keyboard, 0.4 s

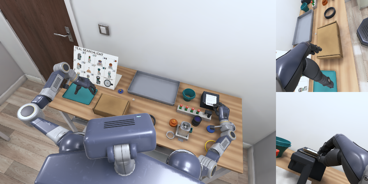R 572 1033 663, -10 54 84, 18 -82 54, 0, tips 15 39 125, 21 53 126, 4 53 126, -13 49 122, -28 52 109. L -342 914 682, -16 99 -2, -98 -16 -13, 96, tips 15 12 123, 21 -105 125, 4 -106 126, -13 -107 122, -28 -104 102. Base. Camera 1123, 1 80 60, 100 -1 0

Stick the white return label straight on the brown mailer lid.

R> d1 r11 w3 thumb 1 9 -3 index -1 -6 -2 middle 0 -3 -1
